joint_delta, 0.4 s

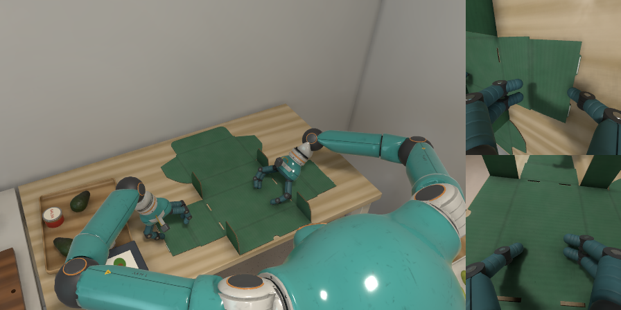R joints 65 58 -61 86 118 -55 12, 504 -113 17, -2 72 -69, 99 12 10, 60, tips 0 -39 138, 12 38 139, -12 38 139. L joints 71 67 -64 92 104 -63 -56, 503 202 32, 1 -45 -89, 0 89 -45, 67, tips 0 46 139, 12 -38 138, -12 -38 138. Torso joints 459. Base. Camera -254 446 1028, 64 -37 -67, -48 -88 3

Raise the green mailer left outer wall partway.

R493495496497491512494499t500500501i500500500m500498501 L498504525503538496482487t500485498i500500500m500500500 T499
